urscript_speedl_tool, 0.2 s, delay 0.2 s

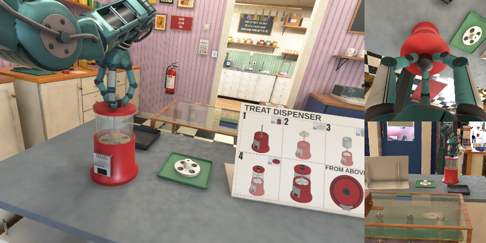R -177 164 554, 0 100 0, 93 0 -36, 36, tips 0 -26 152, 23 13 152, -22 13 152. Base. Camera 410, 4 35 94, 99 -12 0

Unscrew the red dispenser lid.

speedl(in_tool([0.003, -0.003, 0.000, -0.01, -0.01, 1.85]), a=5)
rq_move(195)
set_thumb([0.000, 0.027, 0.000])
set_index([-0.027, -0.015, 0.000])
set_middle([0.022, -0.015, 0.000])
set_base([0.000, 0.000, 0.00])
